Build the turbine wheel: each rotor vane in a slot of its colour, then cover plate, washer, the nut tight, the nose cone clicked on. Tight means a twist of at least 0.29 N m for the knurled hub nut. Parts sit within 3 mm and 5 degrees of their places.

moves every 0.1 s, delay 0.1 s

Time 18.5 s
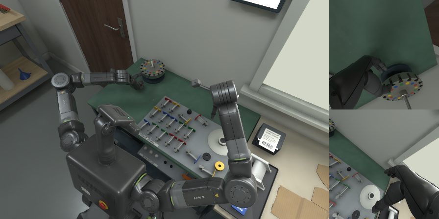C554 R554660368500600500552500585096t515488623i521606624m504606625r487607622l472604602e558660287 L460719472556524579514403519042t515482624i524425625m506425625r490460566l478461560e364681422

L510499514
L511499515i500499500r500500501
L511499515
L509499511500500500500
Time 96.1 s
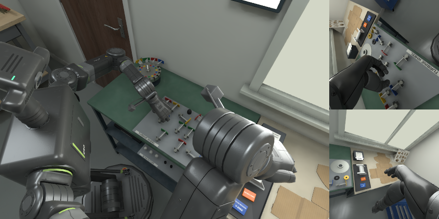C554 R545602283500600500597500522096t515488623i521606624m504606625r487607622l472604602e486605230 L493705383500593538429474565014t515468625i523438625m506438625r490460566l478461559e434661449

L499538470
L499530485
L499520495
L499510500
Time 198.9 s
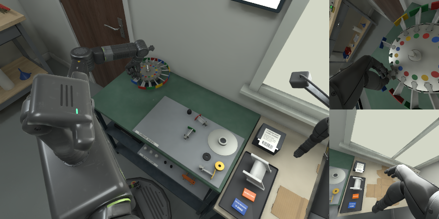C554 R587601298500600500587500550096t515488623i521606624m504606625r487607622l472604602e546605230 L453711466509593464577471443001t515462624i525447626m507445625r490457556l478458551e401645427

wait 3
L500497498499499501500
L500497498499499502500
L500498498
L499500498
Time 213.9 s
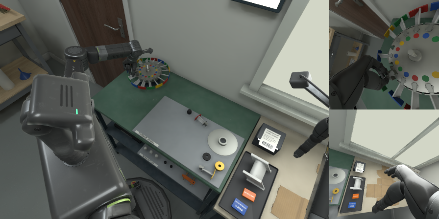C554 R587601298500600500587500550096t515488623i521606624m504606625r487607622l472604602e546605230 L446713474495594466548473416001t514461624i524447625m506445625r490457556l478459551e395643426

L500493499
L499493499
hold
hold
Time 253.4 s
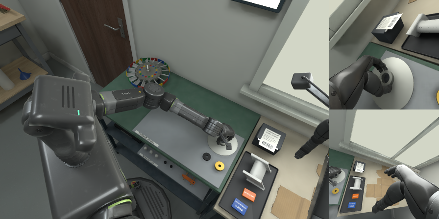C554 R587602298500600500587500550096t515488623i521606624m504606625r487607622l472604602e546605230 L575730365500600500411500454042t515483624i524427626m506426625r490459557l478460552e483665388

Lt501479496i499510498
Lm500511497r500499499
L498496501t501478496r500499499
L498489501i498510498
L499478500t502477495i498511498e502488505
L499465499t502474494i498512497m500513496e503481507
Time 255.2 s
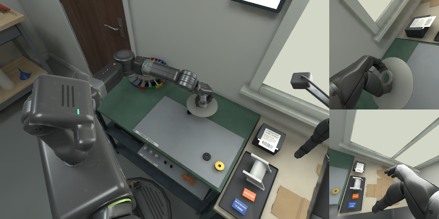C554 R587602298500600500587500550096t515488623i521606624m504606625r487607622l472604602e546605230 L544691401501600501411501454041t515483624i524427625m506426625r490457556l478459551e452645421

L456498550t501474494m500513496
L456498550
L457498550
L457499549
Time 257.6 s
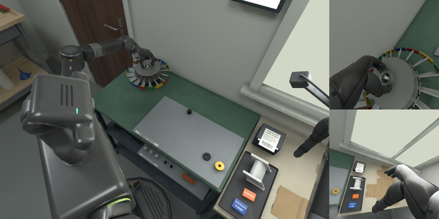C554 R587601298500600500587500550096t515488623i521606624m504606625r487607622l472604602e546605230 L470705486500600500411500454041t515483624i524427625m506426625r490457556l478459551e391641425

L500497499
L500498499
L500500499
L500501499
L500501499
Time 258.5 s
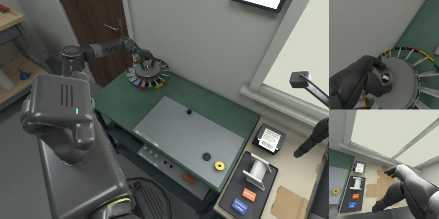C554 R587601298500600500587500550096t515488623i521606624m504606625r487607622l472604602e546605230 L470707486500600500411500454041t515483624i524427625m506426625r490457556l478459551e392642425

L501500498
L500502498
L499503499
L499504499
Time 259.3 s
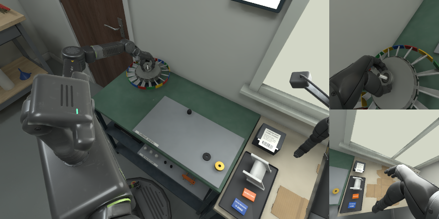C554 R587602298500600500587500550096t515488623i521606624m504606625r487607622l472604602e546605230 L470710486500600500411500454041t516483624i524427625m506426625r490457556l478459551e392643425

hold
L500498500
hold
L499499499500500500500t501475494i498512497m500513496
Lt500489498i499505499m500506498
L499499499500501500500t500501500i500499500m500499500
Li500499500
L499498499500500500500t500501500i500499500m500499500
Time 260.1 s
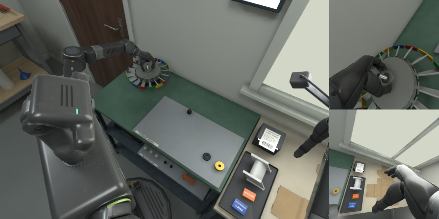C554 R587601298500600500587500550096t515488623i521606624m504606625r487607622l472604602e546605230 L470710486500600500411500454043t516484624i524426625m507425625r490457556l478459551e393643425

L499495499t500502500i500498500m500498500
L500490499t500504500i500496500m500496500
L500482499t499508500i500490500m500490500r500500503l500500503
L500475498i500490500r500501504l500501503
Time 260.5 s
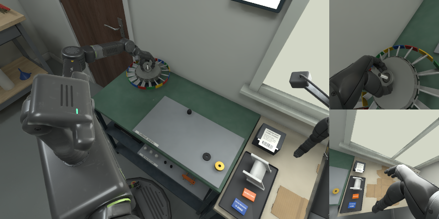C554 R587601298500600500587500550096t515488623i521606624m504606625r487607622l472604602e546605230 L470709486500600500411500454049t516487624i524423625m507422625r490457556l478459551e392642425

L500472498r500502507l501502506
L501471498t500501500i500498500r500501504l500501503
L500476499r499500503l500500503
L500481499r500500502l500500502
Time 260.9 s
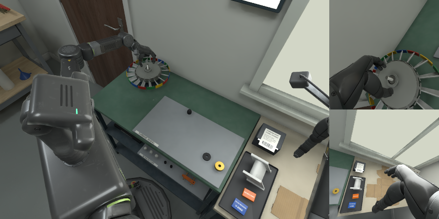C554 R587601298500600500587500550096t515488623i521606624m504606625r487607622l472604602e546605230 L470698486500600500411500454064t515493624i524413625m507414625r490459562l478460556e391640425

L500489499r500500502
Lr500500502
Lr500500502l501500501
Lr500501501
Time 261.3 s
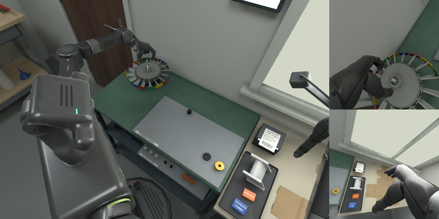C554 R587601298500600500587500550096t515488623i521606624m504606625r487607622l472604602e546605230 L470694486500600500411500454064t515493624i524414625m507413625r490459565l478460558e390640425

Lr500501501
hold
hold
L501499497
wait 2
L500498498
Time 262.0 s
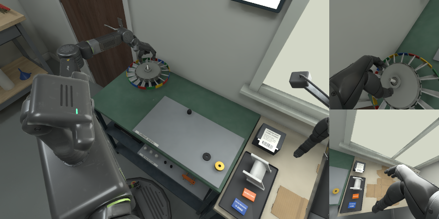C554 R587601298500600500587500550096t515488623i521606624m504606625r487607622l472604602e546605230 L470694486500600500411500454064t515493624i524414625m507413625r490460566l479460559e390640425

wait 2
Lt500502500i499497500m499505499
Lt499508501i496491501m498521490
Lt500514500i494487500m499536472
Lt500516499i494487499m500535460
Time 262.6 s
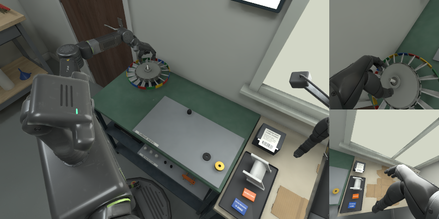C554 R587601298500600500587500550096t515488623i521606624m504606625r487607622l472604602e546605230 L470694486500600500411500454065t515496625i523409626m505422622r490460566l479460559e390640425

Lt501511498i495490498m503520462
hold
hold
Lt500501500m500500497
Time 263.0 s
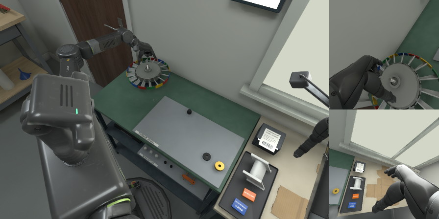C554 R587601298500600500587500550096t515488623i521606624m504606625r487607622l472604602e546605230 L470694486500600500411500454070t515511623i516395624m506456577r490460566l479460559e390640425

Lt500494501i500502500
Lt500488501i500507501
L501498497t500487501i500511501
L505498489t500489501i500508500
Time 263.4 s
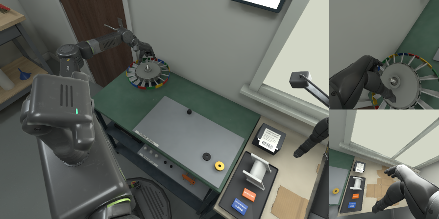C554 R587601298500600500587500550096t515488623i521606624m504606625r487607622l472604602e546605230 L470694486500600500411500454063t515508624i515402626m506456574r490460566l479460559e390640425

L511498479499500500500i500505498
L519499465498500499500t500498497i500507490
L525499454498500499500t500495493i500510485
L528499447497500499500t500490485i500509484
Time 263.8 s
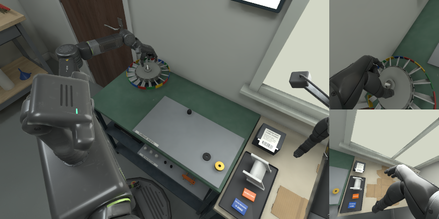C554 R587601298500600500587500550096t515488623i521606624m504606625r487607622l472604602e546605230 L475694478501600499411500454046t515496625i515413624m506456574r490460566l479460559e389639424

L531498443497500498500t500490484i500503492
L532499442497500498500t499497491i500501496
L532499441497500499500t499500499i500501500e513501505
L531499442497500499500t500497500i501504498m500500499r500500499e519500506
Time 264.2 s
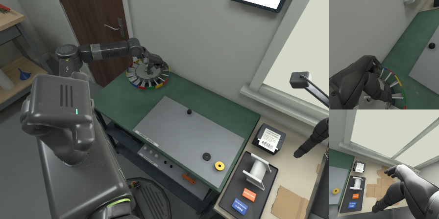C554 R587601298500600500587500550096t515488623i521606624m504606625r487607622l472604602e546605230 L488694455503600495411501454031t516485609i516421609m506456574r490460566l479460559e390640425

L531498443497500498500t500499499i500501500m500500501r500499500e522503506
L532499441496500498500t501496498i501503499m500500499r500500499
L531499442496500499500t501500498i500498500m500500501r500500501
L531499442497500499500
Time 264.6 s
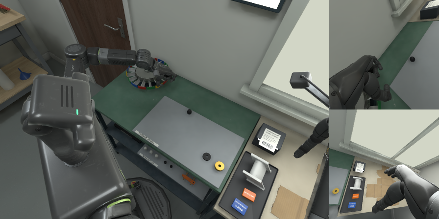C554 R587602298500600500587500550096t515488623i521606624m504606625r487607622l472604602e546605230 L502694430505599491411500454028t515484608i516424608m506456574r490460566l479460559e399641427

L531499443497500498500
L532499443497500498500
L531499443497500498500e548508499
L531499441497500498500
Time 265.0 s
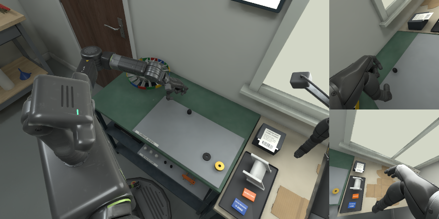C554 R587601298500600500587500550096t515488623i521606624m504606625r487607622l472604602e546605230 L516694406507599486411500454029t516484607i516422607m506456575r490460567l479460559e416646429

L531499443497500499500
L531503442497500499500
L531508443497500498500e555513481
L530519443497500498500e553516476
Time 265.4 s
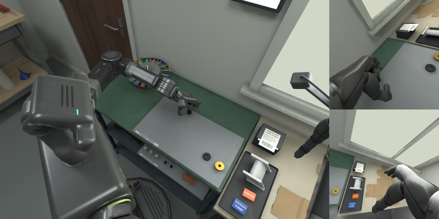C554 R587602298500600500587500550096t515488623i521606624m504606625r487607622l472604602e546605230 L530694381509598482411500454029t516484607i516422607m506456575r490460567l479460559e439650426

L529531443498500498500
L529541444498500498500
L528545447497500498500
L522546457e527530466
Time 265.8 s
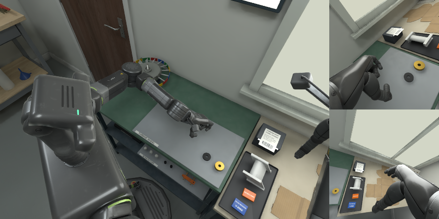C554 R587602298500600500587500550096t515488623i521606624m504606625r487607622l472604602e546605230 L543706357511597479411500454029t516484607i516422607m506456575r490460567l479460559e460660413

L516543469498500498500e517525472
L508533484
L502524494
L500513500
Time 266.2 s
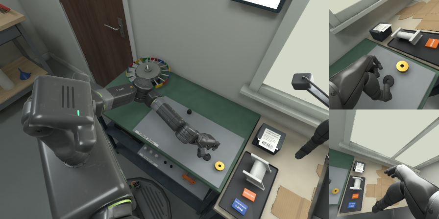C554 R587602298500600500587500550096t515488623i521606624m504606625r487607622l472604602e546605230 L551724343512596476411500454029t516484607i516422607m506456575r490460567l479460559e469671401

L499504501
hold
hold
hold
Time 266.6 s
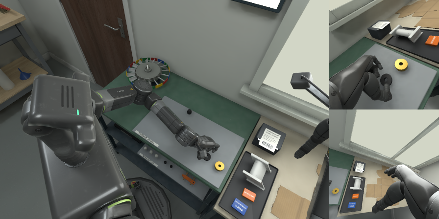C554 R587602298500600500587500550096t515488623i521606624m504606625r487607622l472604602e546605230 L552728343513596476411500454029t516484607i516422607m506456575r490460567l479460559e468673400

hold
hold
L498499503
hold
L498499501
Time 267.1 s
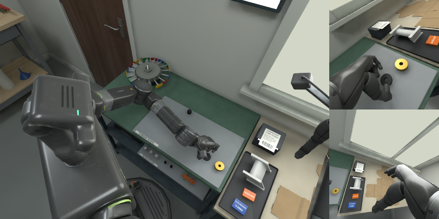C554 R587602298500600500587500550096t515488623i521606624m504606625r487607622l472604602e546605230 L552728343513596476411500454029t516484607i516422607m506456575r490460567l479460559e468673401

hold
hold
L499504500
L499510501
L499514501
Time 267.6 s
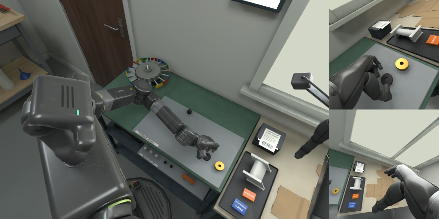C554 R587602298500600500587500550096t515488623i521606624m504606625r487607622l472604602e546605230 L551728343513596476411500454029t516484607i516422607m506456575r490460567l479460559e468674401

L499514500
L498512500
L498508501t500498499i500503500
Lt501492499i501508500e501499500
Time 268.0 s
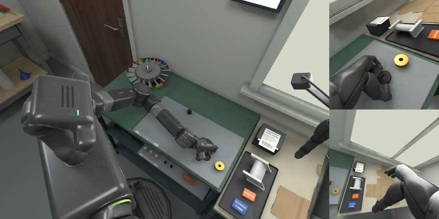C554 R587602298500600500587500550096t515488623i521606624m504606625r487607622l472604602e546605230 L551735343513596476411500454029t516484607i516422607m506456575r490460567l479460559e467677399

L499501500500501500500t501488499i501512500
L499499500500500500500t500494500i500501500r500500499
Lt500499500i500501499m500500498r500500498
L499500501t500497499i501504498m500500497r500500497l500500497
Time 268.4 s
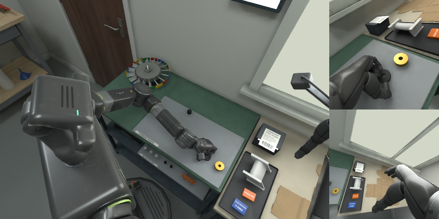C554 R587602298500600500587500550096t515488623i521606624m504606625r487607622l472604602e546605230 L551735343513596476411500454022t517479607i516427608m506456575r490460566l479460559e467676399

Lt500497499i501506498m500500497r500500497
Lt500495499i501507498m500500497r500500497
Lt500493498i501507498m500500497r500500497l501499498
Lm500500497r500500497l501499498
L499499500m500500497r500500497l500499498
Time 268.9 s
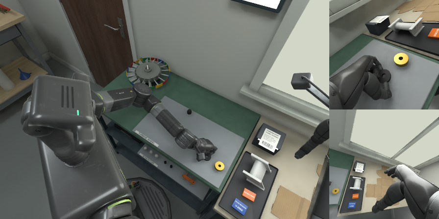C554 R587602298500600500587500550096t515488623i521606624m504606625r487607622l472604602e546605230 L551736343512596476411500454022t517479606i517428607m506456570r490460561l479460555e467676399

Lm500500497r500500497l500500498
Lt500494499i501505499m500500497l500500498
Lt500496499i500503499m500500497r500499498l500499498
Lm500499498
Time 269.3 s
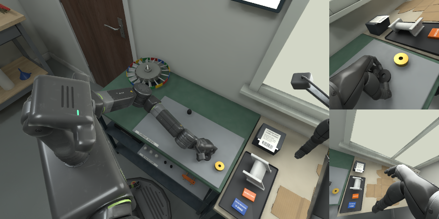C554 R587602298500600500587500550096t515488623i521606624m504606625r487607622l472604602e546605230 L551736343512596476411500454022t516479606i517427607m506456566r490460558l479459553e467676399

Lr499498500
Lt500497499m500500501l500501501
L499499500r500499501
Lm500500502r500500501
Lt500497500l501500501
hold
L499495500
L499488500
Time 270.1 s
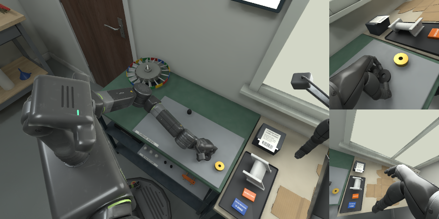C554 R587602298500600500587500550096t515488623i521606624m504606625r487607622l472604602e546605230 L551736343513596476411500454023t516479606i516427607m506456566r490458559l479459553e467676399

L499477501
L498465501
L495455507e502477514
L490449517t501496499e496471521
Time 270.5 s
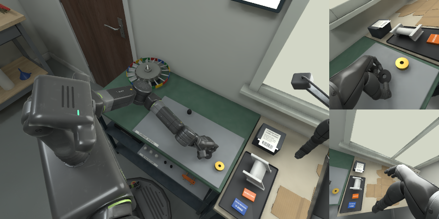C554 R587602298500600500587500550096t515488623i521606624m504606625r487607622l472604602e546605230 L551727343513596476411500454023t516479607i517428607m506455566r490458559l479459553e468673401

L483448530i501504499m500500499e484470529
L475450543t501495498i501505499m500500498r500499498l500500499e470470535
L470457553t501494498l500499498e458473537
L467467557t500493498i500506499m500500498r500499498e450474535
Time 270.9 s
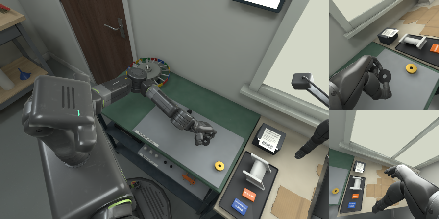C554 R587602298500600500587500550096t515488623i521606624m504606625r487607622l472604602e546605230 L545706355513596476411500454022t517479607i517428607m506455565r490458559l479459553e461661413

L466480558i501506498
L466490559r500500499l500500499
L467497557m500499499
L467499557
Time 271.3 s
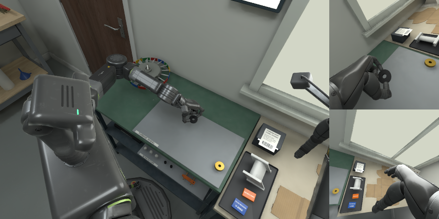C554 R587602298500600500587500550096t515488623i521606624m504606625r487607622l472604602e546605230 L531697379513596476411500454022t516479607i517428608m506455564r490457557l478458551e438653425

L467499558e443484508
L467499558
L467499557
L468499556
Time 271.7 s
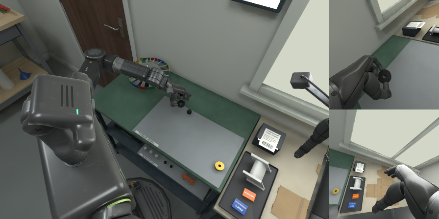C554 R587601298500600500587500550096t515488623i521606624m504606625r487607622l472604602e546605230 L517697403513596476411500454023t516479607i517428608m506454563r490457556l478458551e413647429

L467499557
L468499556
L467499557
L468498556
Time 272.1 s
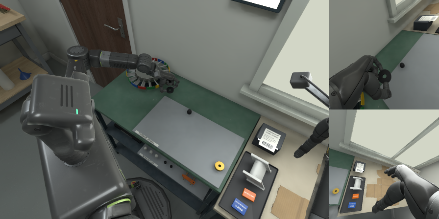C554 R587602298500600500587500550096t515488623i521606624m504606625r487607622l472604602e546605230 L503697428513596475411500454023t516479607i517428608m506454563r490457556l478458551e397643426

L467498557
L468499556
L468499557
L468499556
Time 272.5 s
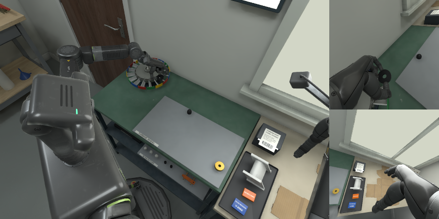C554 R587601298500600500587500550096t515488623i521606624m504606625r487607622l472604602e546605230 L489697452513596475411500454023t516479607i517428608m506454563r490457556l478458551e389641424

L469498555
L470499552
L474499545e515502505
L480498534
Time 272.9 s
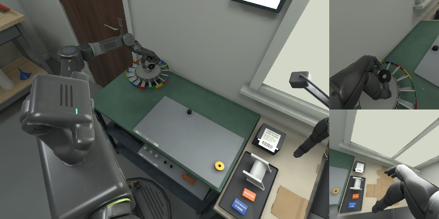C554 R587601298500600500587500550096t515488623i521606624m504606625r487607622l472604602e546605230 L476697476513596475411500454023t516479607i517428608m506454563r490457556l478458551e391642425

L488499521
L494504509
L497508502
L499511500
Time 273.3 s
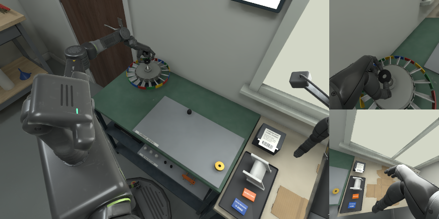C554 R587601298500600500587500550096t515488623i521606624m504606625r487607622l472604602e546605230 L469698486513596475411500454023t516479607i517428608m506454563r490457556l478458551e396643426

L499509499
hold
hold
Lt502493498r500499499
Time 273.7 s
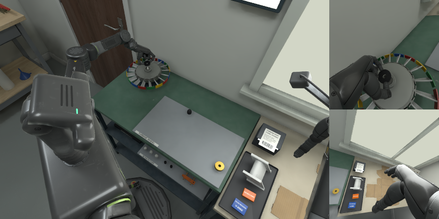C554 R587601298500600500587500550096t515488623i521606624m504606625r487607622l472604602e546605230 L469702487513596476411500454023t516479607i517428608m506454563r490457556l478458551e397644427

hold
hold
hold
L501498498
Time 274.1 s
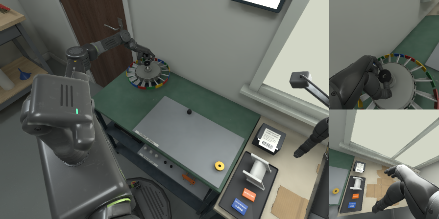C554 R587601298500600500587500550096t515488623i521606624m504606625r487607622l472604602e546605230 L469702486513596476411500454023t517479607i517428608m506454563r490457556l478458551e397644427

hold
hold
hold
L500498499498500502500
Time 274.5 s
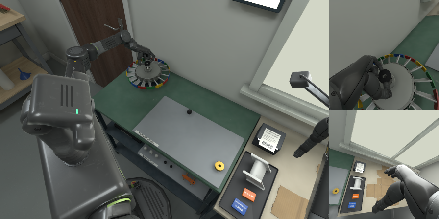C554 R587601298500600500587500550096t515488623i521606624m504606625r487607622l472604602e546605230 L469702486513596476411500454023t518479607i517428608m506454563r490457556l478458551e397644427

L500499500494500505500
L501500500493500505500
L501501500496500503500
L500501499
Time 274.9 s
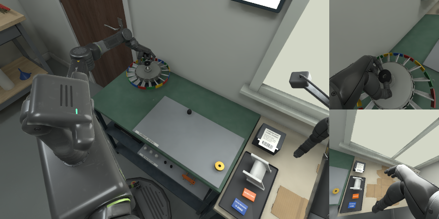C554 R587601298500600500587500550096t515488623i521606624m504606625r487607622l472604602e546605230 L469702486508595469411493454023t518479607i517428608m506454563r490457556l478458551e402645428

L499500499
L499500498
L500500498
L500501498
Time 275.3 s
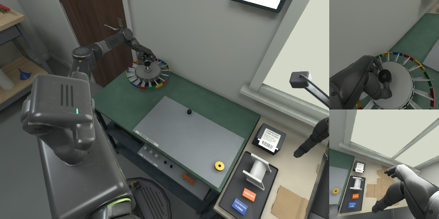C554 R587601298500600500587500550096t515488623i521606624m504606625r487607622l472604602e546605230 L469703487507595468412491454023t518479607i517428608m506454563r490457556l478458551e403645428

L500503498
L500504499
L500504499
L500504499
